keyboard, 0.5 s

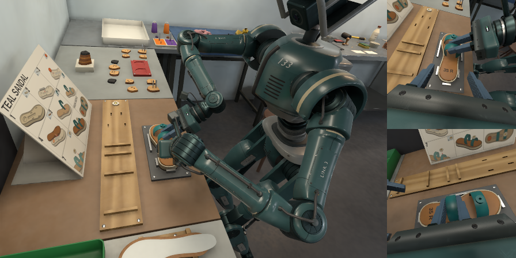R -24 542 668, -76 61 -22, -27 0 96, 23. L 6 506 564, -16 65 74, 98 0 22, 80. Base. Camera 1443, 8 60 80, 99 -14 0

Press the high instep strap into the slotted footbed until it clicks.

R> d1 r13 x23
